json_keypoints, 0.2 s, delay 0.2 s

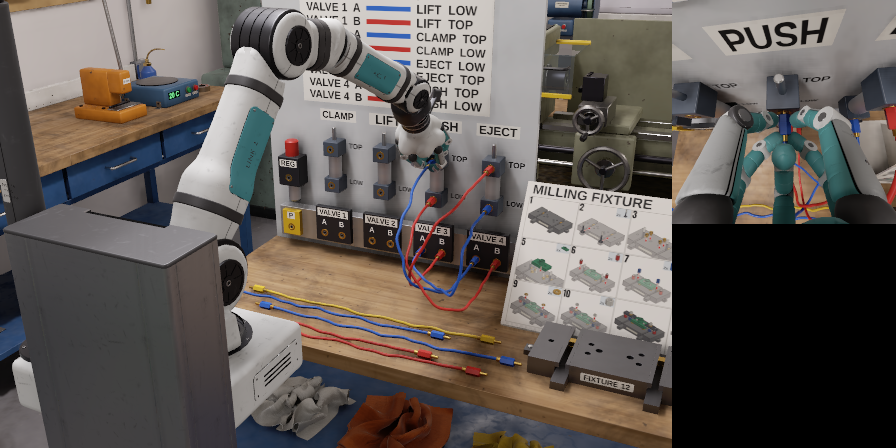R 790 -62 280, 63 7 -77, -64 -52 -57, 23, tips 0 -25 147, 24 -7 146, 6 11 145, 12 -17 93, -9 -1 144. Base. Camera -719 -664 799, 81 45 -38, 47 -88 -3
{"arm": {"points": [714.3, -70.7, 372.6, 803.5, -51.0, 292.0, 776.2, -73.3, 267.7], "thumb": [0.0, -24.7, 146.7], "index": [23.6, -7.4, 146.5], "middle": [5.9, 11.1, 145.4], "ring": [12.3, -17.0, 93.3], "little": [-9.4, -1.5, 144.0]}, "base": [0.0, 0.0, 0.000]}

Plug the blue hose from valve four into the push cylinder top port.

{"arm": {"points": [713.7, -70.7, 372.8, 804.4, -49.7, 293.4, 774.0, -74.6, 266.5], "thumb": [0.0, -24.9, 146.8], "index": [23.8, -7.4, 146.4], "middle": [10.3, 17.4, 145.4], "ring": [12.0, -16.7, 94.0], "little": [-19.4, -4.4, 143.4]}, "base": [-0.2, 0.0, 0.000]}
